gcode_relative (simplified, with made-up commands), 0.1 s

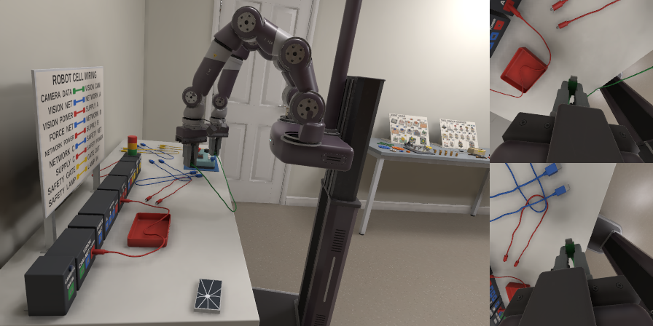R 380 -123 957, 1 1 -100, -82 -57 -2, 15. L 419 163 992, 0 -1 -100, -68 -73 1, 15. Base. Camera 197 1166 1322, 3 -96 -29, -99 -7 12

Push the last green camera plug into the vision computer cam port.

T1 G91 G1 X3.5 Y-14.5 Z16.7 A-0.2 B-0.2 C4.0 S0.3
T2 G91 G1 X-9.1 Y21.3 Z10.5 A0.4 B-0.2 C3.5 S0.5
